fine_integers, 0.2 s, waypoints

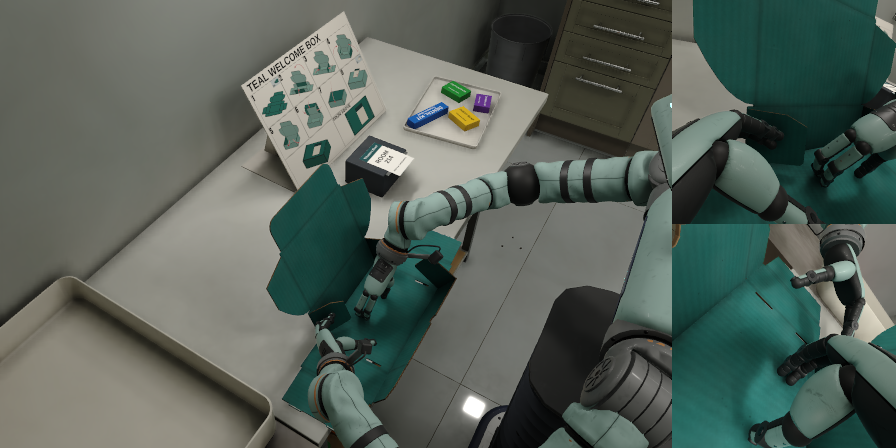R 502 96 860, 5 0 -100, 17 99 1, 51, tips 12 7 105, 18 71 105, 4 71 105. L 503 197 900, -17 -85 -50, -99 13 10, 81, tips 12 10 103, 18 -90 104, 4 -90 106. Base. Camera 215 733 1860, 35 -58 -73, -86 -51 0
50211,9568,86006,2591,30761,41,5142,1177,723,10471,1779,7138,10549,361,7111,10547,50295,19670,89957,14844,-16056,7452,8060,1248,1014,10331,1765,-8981,10395,351,-9019,10557,0,0,0

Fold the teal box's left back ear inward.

50300,9438,84908,2689,30769,185,4922,1849,1016,10465,1722,7259,10560,359,7121,10551,51506,18069,89180,14832,-16058,7439,8010,1253,1022,10329,1827,-9185,10329,358,-9094,10536,10,-4,-3
